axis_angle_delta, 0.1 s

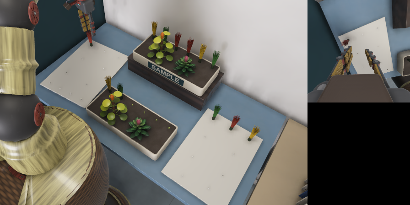R 634 416 171, 0 -1 -100, -22 -97 1, 47. Base. Camera -54 -436 1053, 48 32 -82, 58 -81 3

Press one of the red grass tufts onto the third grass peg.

position: 2.3 3.6 -1.4; rotation: 0.12 -0.16 0.98 2.9
